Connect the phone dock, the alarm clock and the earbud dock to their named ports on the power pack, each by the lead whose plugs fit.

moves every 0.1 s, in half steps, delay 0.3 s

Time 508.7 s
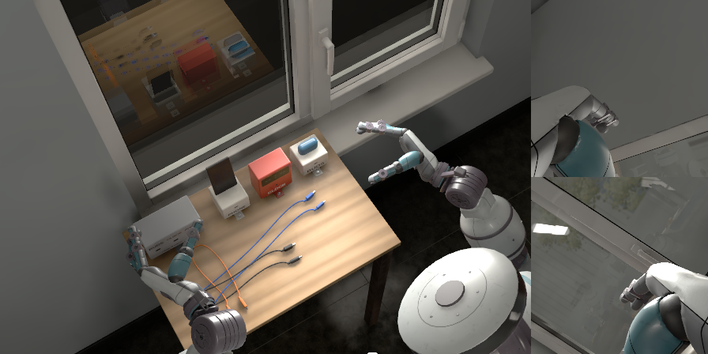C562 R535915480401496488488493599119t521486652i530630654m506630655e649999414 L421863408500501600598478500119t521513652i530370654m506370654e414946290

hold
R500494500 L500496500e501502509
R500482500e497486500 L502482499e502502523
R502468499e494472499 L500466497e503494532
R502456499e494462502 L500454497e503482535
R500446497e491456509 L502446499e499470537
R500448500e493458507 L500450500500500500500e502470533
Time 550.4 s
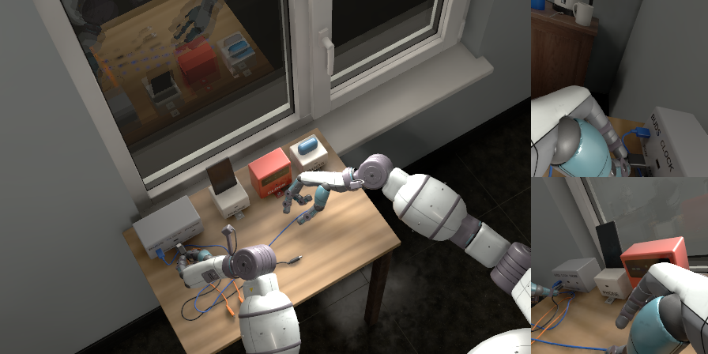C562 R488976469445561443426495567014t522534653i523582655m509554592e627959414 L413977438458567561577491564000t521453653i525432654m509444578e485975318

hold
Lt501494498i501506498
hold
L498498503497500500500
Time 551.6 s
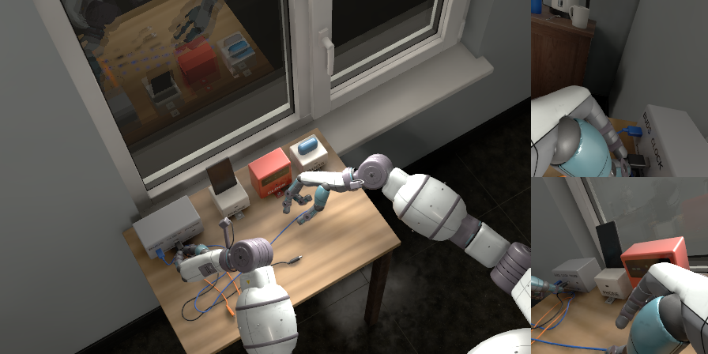C562 R488976469445561443426495567014t522534653i523582655m509554592e627959415 L412977441457568559577493564000t521453653i525432655m509444578e485973321

Lt502489497i502511496
Lt502487496i502513495
Lt502486496i502514495
Lt502485495i502515494
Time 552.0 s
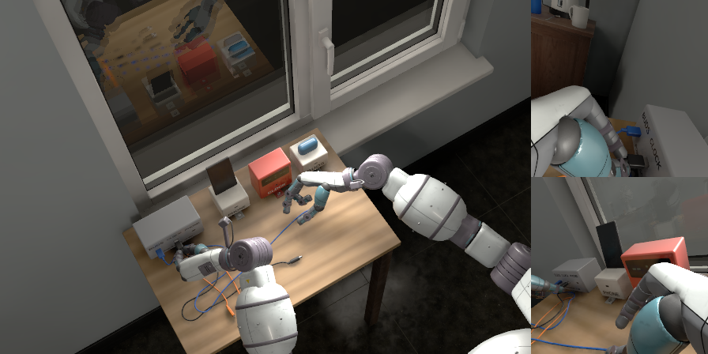C562 R488976469445561443426495567014t522534653i523582655m509554592e627959414 L411977441457568559577493564000t520453653i525432655m509444578e485972322

L498502506
L497502508
L496500512
L493500515
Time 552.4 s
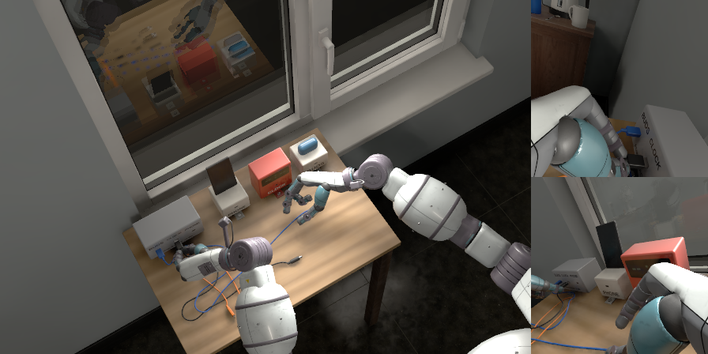C562 R488976469445561443426495567014t522534653i523582655m509554592e627959414 L411977441457568559577493564000t520452653i525432655m509444578e485972322

L493500515
L493502515
L494502513
L496502512
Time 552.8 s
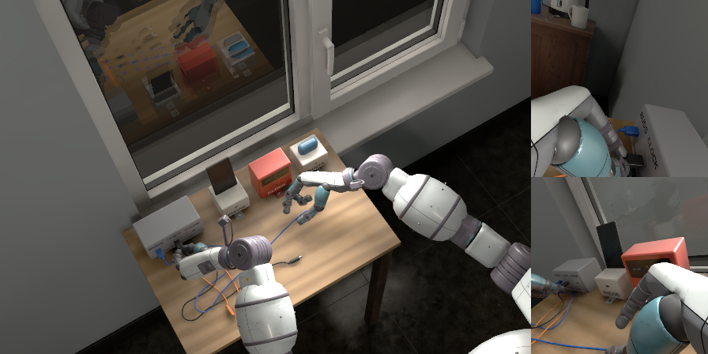C562 R488975469445561443426495567014t522534653i523582655m509554592e627959414 L411977442457568559577493564000t520451653i524431655m509444578e485972323

L494500511
hold
hold
L495500509t504489496i503515495
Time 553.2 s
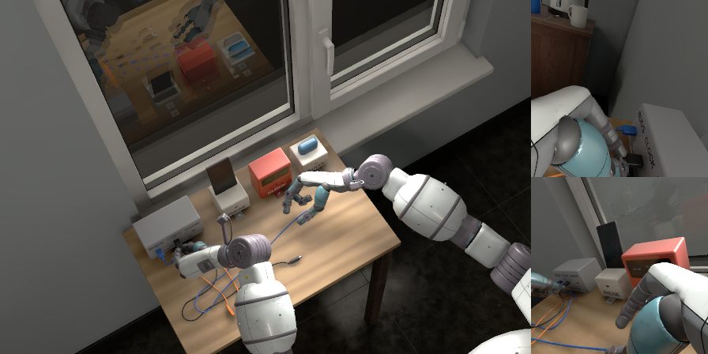C562 R488975469445561443426495567014t522534653i523582655m509554592e627959414 L411977443457568559577493564000t519451652i524431655m509444578e485971324

L498500506t503491497i502513496
L499502502t503493498i502511497
L498502499t503494498i502510497
L500502497t503495499i502508498
L501500496i501507498
Lt502495499m500500501
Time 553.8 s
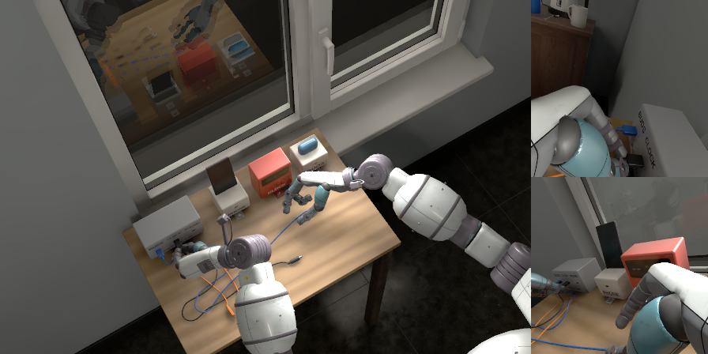C562 R488976469445561443426495567014t522534653i523582655m509554592e627959415 L411977443457568559577493564000t519452652i525431655m509444578e485972323

Lt501496499i500505498m500500502
R500500500 Lt501497499i500504499m500501504
Lm500501504
Rt500502500i500498500 Lm500501504
R496496492506496499500t500501500i500499500 L501500498t501499499i500501499m500500504
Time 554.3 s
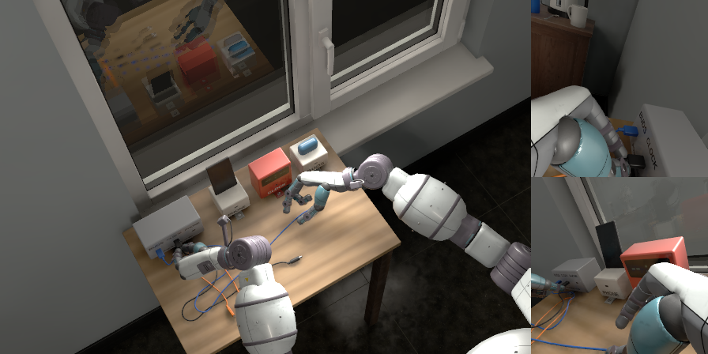C562 R488976469445561443426495567014t522534653i523582655m509554592e627959415 L411977443457568559577493564000t521453653i525432655m509445579e485972323

R491492483511492499500t500506499i501494499m500500499 Lt501504500i500495500m500500507
R484488472517488498500t500501500i500499500m500500501 L502498497t501508500i499491499m500500508
R478484460524484499500t500502500i500498500 L505494494t501508501i499490500
R476480453528482497500t500509498i501491498m500500498 L506484492t500505500i499494500
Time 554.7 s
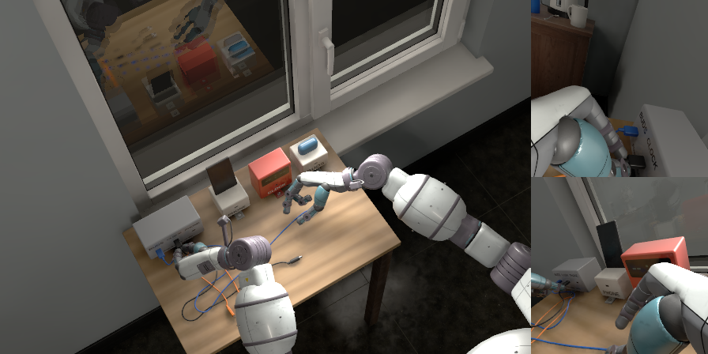C562 R487976469445562443425494566012t522535653i523581655m509554592e627959415 L411977442457568559577493564000t521454653i524432655m509446584e485972322

R474480452530480498500t499500500i500499500m499500500 L507474488m500500501e491500493
R474480452530478498500t500502499i500498499 L509464482500504497500
R474480449531480496500t500496501i499505501 L510464477501510496500
R474478449530480498500 L510470472501518493500
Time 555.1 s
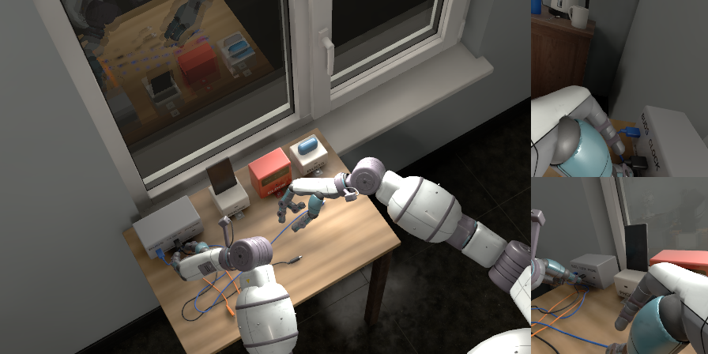C562 R483973461453572449418486555006t522539653i524577654m509554593e626958416 L412976441457568559577493564007t522462653i524422655m509446592e485972322

R474480449530478498500 L508480468501526488500
R476480450528480497500 L506484464503532487500
R474482449529480495500 L504486462504534485500e471506434
R474482449531480496500 L506486464502534484500e470502435
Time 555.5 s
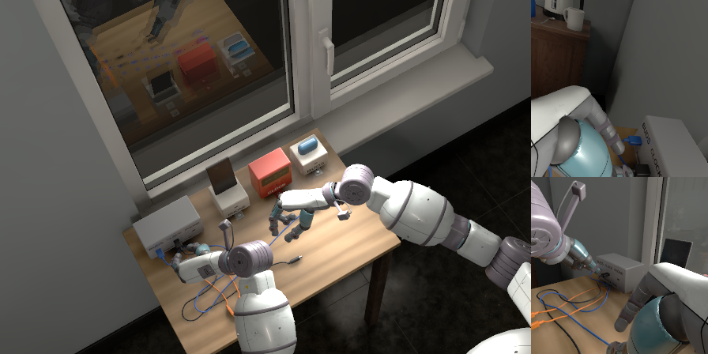C562 R478969451461583460410476538006t521539653i524577654m508554593e623956417 L414969437464569562581491558007t522462653i523422655m509446593e482974316

R474482449530478498500 L504486465502534484500e470498441
R477490449528478497500 L506488467502536484500
R476496450528480497500 L506488464504536485500
R474506449530480498500 L504486465504534485500
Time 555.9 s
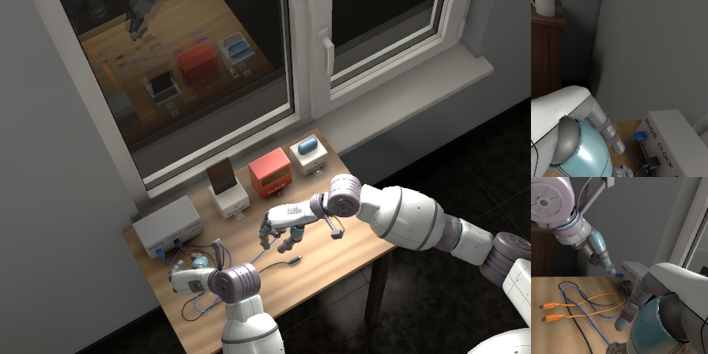C562 R473965440469592475405473517007t521538653i523578654m508554593e619952420 L416965429487570570591480537008t521462653i523422655m509446593e477975303

R474510449530480498500 L504488465502534484500
R477512449530480498500 L503488467504536482500
R477514449528480497500 L506488467504536482500
R477516449528480497500e473488505 L506490467502534484500
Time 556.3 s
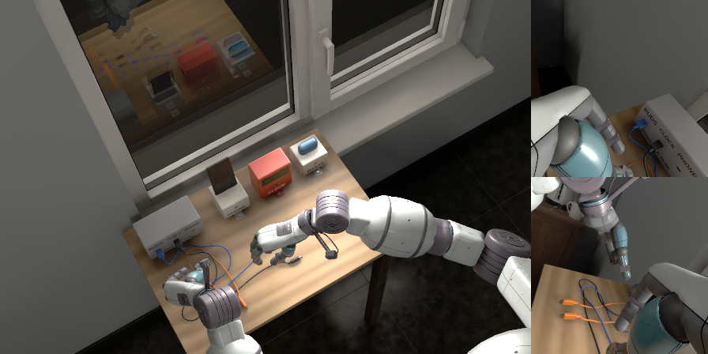C562 R468965430474596492404473496007t521538653i523578654m508554593e614950421 L419963422513569571595470512008t521462653i523422655m509446593e472974292

R476516450531480496500 L505490468502534484500
R477516451531480496500 L505490468502536484500
R477514449530478498500 L503488467502536484500
R478514447530478498500 L505488468504534482500
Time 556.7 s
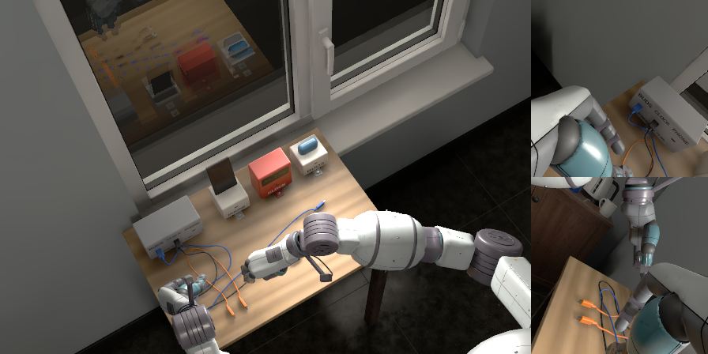C562 R462968420476597509405479476007t521538653i523578654m508554593e608948421 L422960414538565566590459488008t521462653i523422655m509446593e466972284

R477516449528480497500 L505490471504534482500
R478516450528482497500 L505492471502534484500
R480516454527482498500 L505492474503530487500
R485512465520486498500 L503494480503524490500
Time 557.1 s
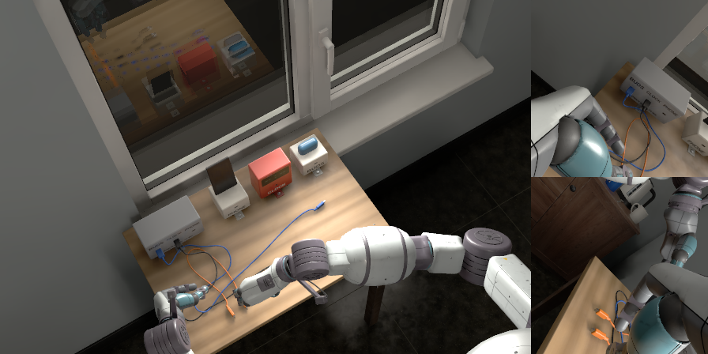C562 R457971409475593528410489457007t521538653i523578654m508554593e602947420 L424957407561557555579450465008t521462653i523422655m509446593e462968279

R490506477512490497500 L503494487501516493500
R496502492506496499500
hold
R500500500500500500500
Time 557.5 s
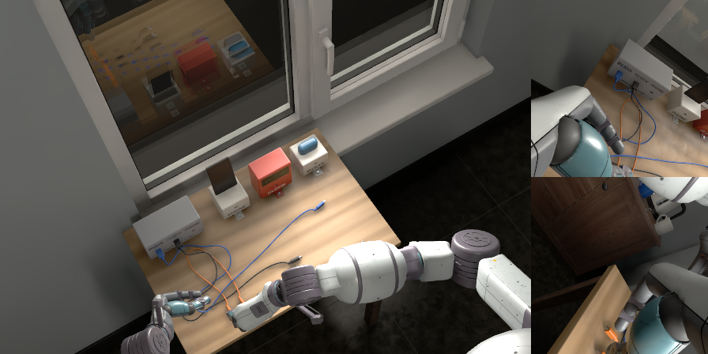C562 R453975400473587542416500445007t521538653i523578654m508554593e596946419 L426955401577550541564444447008t521462653i523422655m509446593e458966279

L500500500
hold
hold
hold
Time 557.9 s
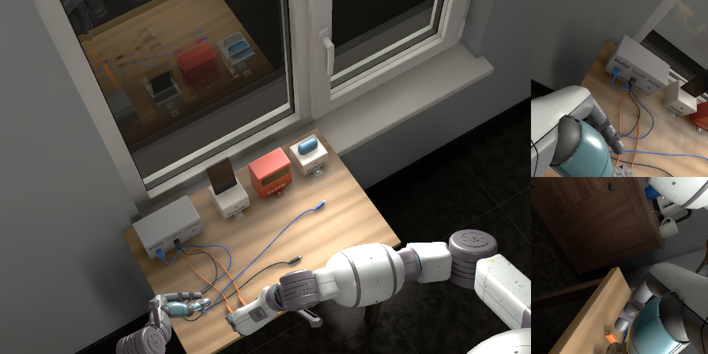C562 R452975399472586544417502444007t521538653i523578654m508554593e594945419 L426954400579549538562443446008t521462653i523422655m509446593e457965279

L500502500
hold
hold
hold
R493504502
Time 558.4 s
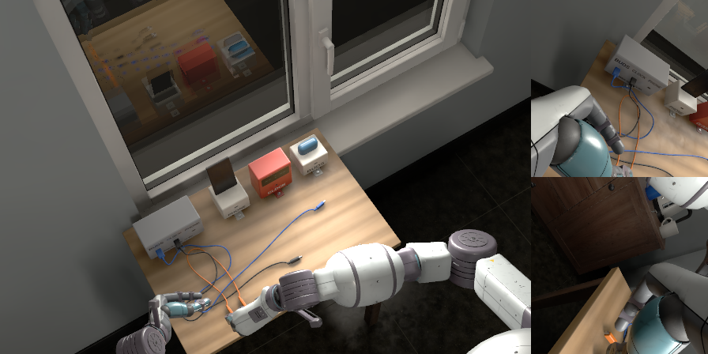C562 R452975399472586544417502444007t521538653i523578654m508554593e594945419 L426954400579549538562443446008t521462653i523422655m509446593e457965279

R486510504
R475516509
R466520511499502502500
R469524511
R475524509
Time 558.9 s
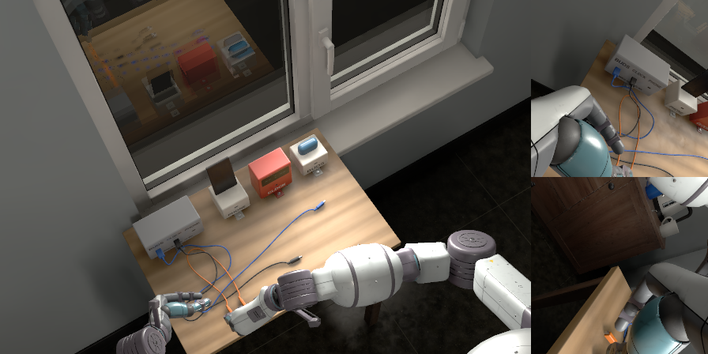C562 R451976400472586544417502444007t521538653i523578654m508554593e593945418 L426954400579549538562443446008t521462653i523422655m509446593e458965279

R486520504
R496518502
R499514502
R500508500
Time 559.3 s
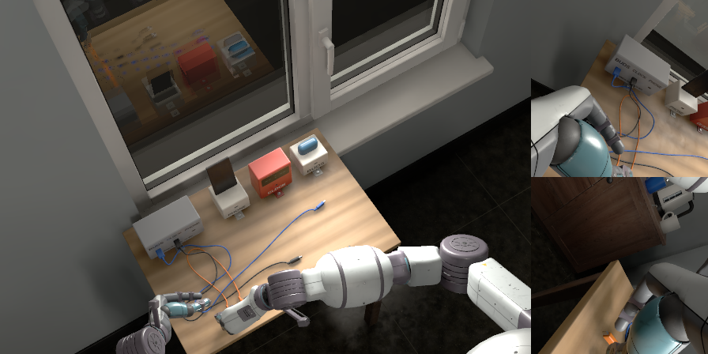C562 R444981402472586543417501444007t521538653i523578654m508554593e589946416 L426955400579549538562443446008t521462653i523422655m509446593e458965279

R500506500
hold
Ri500501501
hold
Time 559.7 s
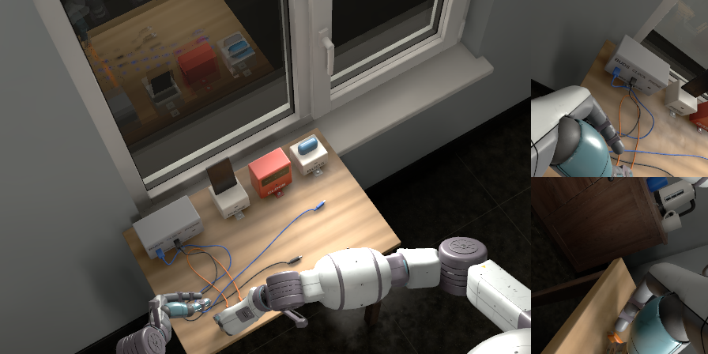C562 R444983402472586543417501444007t521538653i523578654m508554593e589947415 L426954400579549538562443446008t521462653i523422655m509446593e458965279

Rt500501501 L500502500500502500500
R502506501t500504500i500498500 L499506504499502502500
R500504503t500505500i501495500 L496514512499504504500
Rt500506500 L494526523497506508500
R502504504t500505500i501494500 L497536533494510511500
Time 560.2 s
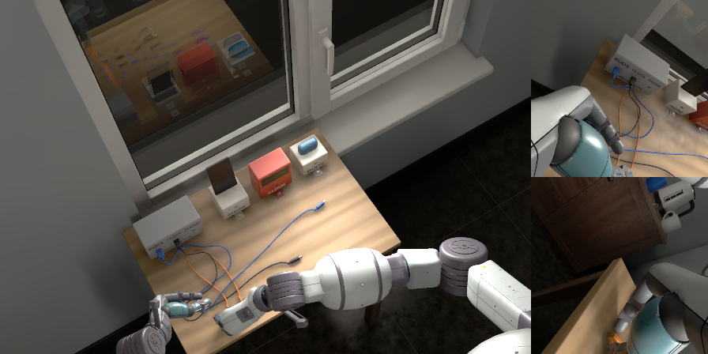C562 R444983402472586543417501444007t521538653i523577655m508554593e589947415 L427955400579549537561443445008t521462653i523422655m509446593e458965279

Rt500504500i501493500 L496538538493510515500
R502504504t500505500i501493500 L494538536493508515500
R502502501t500505500i501492499 L496530528496506512500
R502500501t500501500i501495499 L498518516498504506500
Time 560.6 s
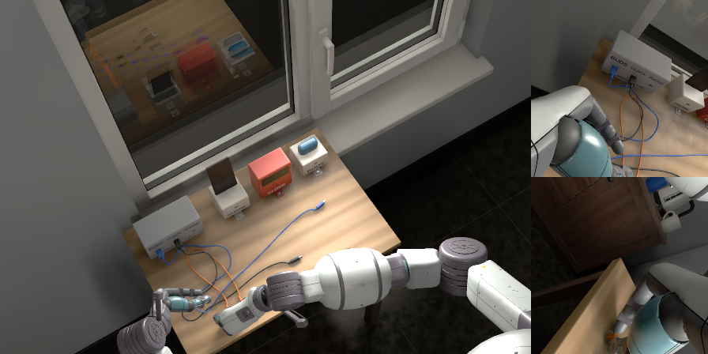C562 R444983402472586543417501444000t522545653i524574656m508554593e589947415 L426961405578555531562445443008t521462653i523422655m509446593e456963283

R500492500t500504498i501492497m501500499 L499508507499502504500
R500484500t501508497i502489497m501500496
R498478499503498500500t501507498i501494498
R500478500506492499500t501506498m500500496
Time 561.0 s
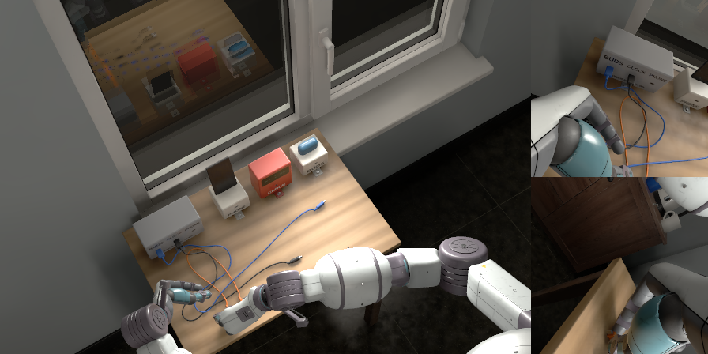C562 R444983403472586543417501444000t522546654i524570656m508554593e589947415 L425967410575561526563448442008t521462653i523422655m509446593e455961288

R499482502510484500500i501495498m500500496
R498490506516478500500m500500496
R499494507520474498500m500500497
R499496507521472496500
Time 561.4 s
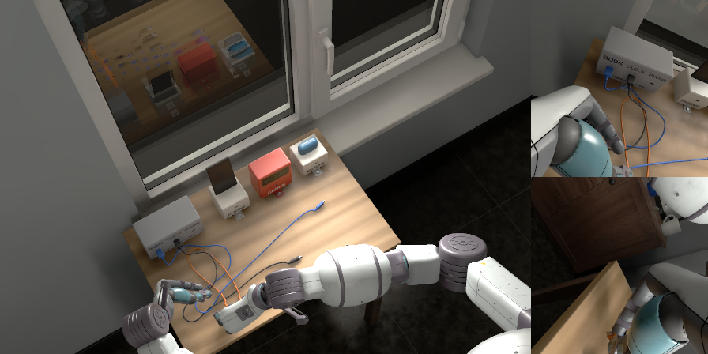C562 R444978403470584545419503441000t522546653i524569656m509554588e588945416 L425967410574562526563448442008t521462653i523422655m509446593e455961288

R499496507521470496500
R499496507521470496500m500500499e495460522
R498496509522470497500
R498496509522470497500i501494498
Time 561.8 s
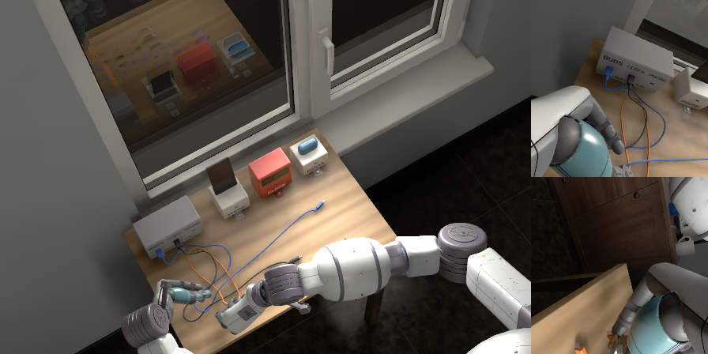C562 R443976404462578550433514427000t522546653i525570655m509554585e588939420 L425967410574562526563448442008t521462653i523422655m509446593e455961288

R501498508521472496500t501505499
R500496510521472496500
R500498510521470496500i500495499
R500496510521470496500
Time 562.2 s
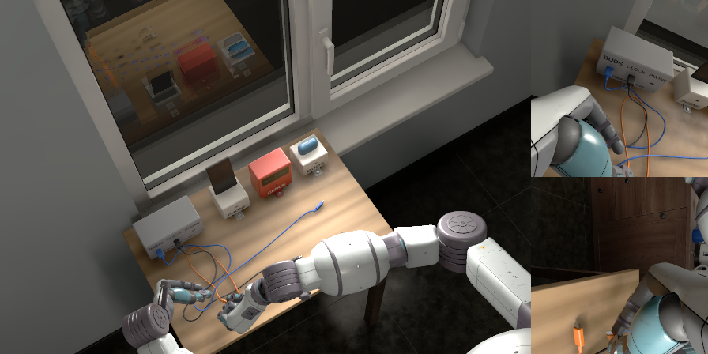C562 R442975406452570553451529418000t522546653i525570655m509554584e587931424 L425967410574562526563448442008t521462653i523422655m509446593e455961288

R500496510521472496500
R500496510522472497500
R500496510522470497500
R500496510521470496500
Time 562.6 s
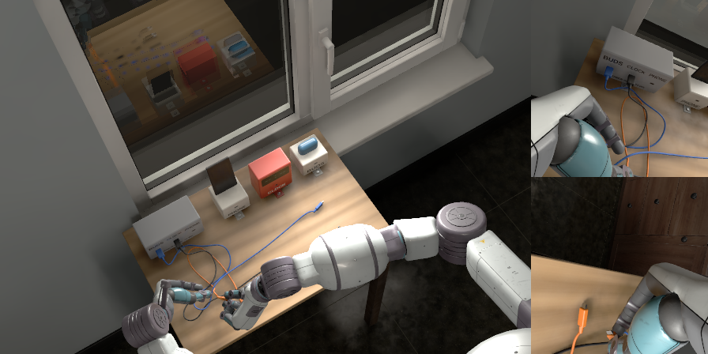C562 R442974409441562552473545415000t522546653i524570656m509554584e586923428 L425967410574562526563448442008t521462653i523422655m509446593e455961288

R498494509521472496500t501506498i501494498
R498496509521472496500t501505498
R499496512521470496500i501495498
R500498513522470497500
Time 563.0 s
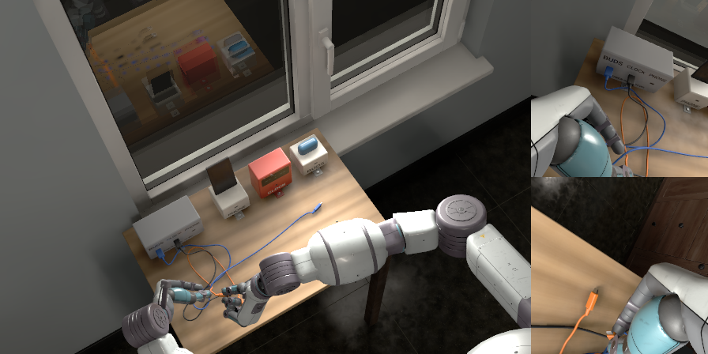C562 R442973411432556548490558419000t522546653i524570656m509554584e585919429 L425967410574562526563448442008t521462653i523422655m509446593e455961288

R499496512522472497500e497470508
R499494512521472496500
R499494512521472496500
R499496512522472497500
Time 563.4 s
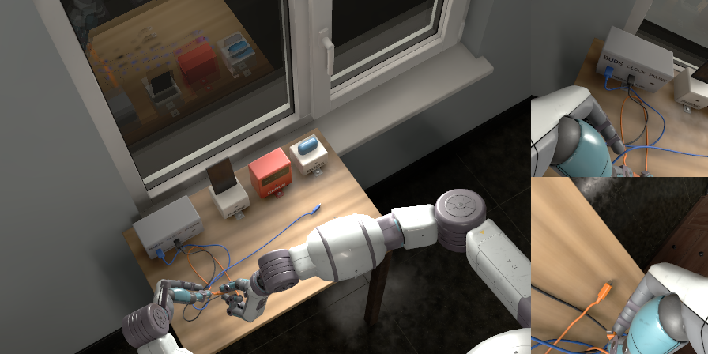C562 R441972413422549540511572431000t522546653i524570655m509554584e584912431 L425967410574562526563448442008t521462653i523422655m509446593e455961288

R500496510521472496500
R500496510520474498500
R498496509515480497500
R498498506510488497500
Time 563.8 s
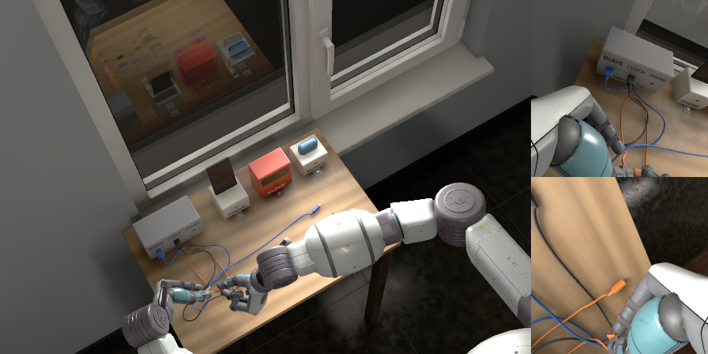C562 R440970415416546530526581448000t522546653i524570655m509554584e583907432 L425967410574562526563448442008t521462653i523422655m509446593e455961287

R498498503506494499500
hold
hold
hold
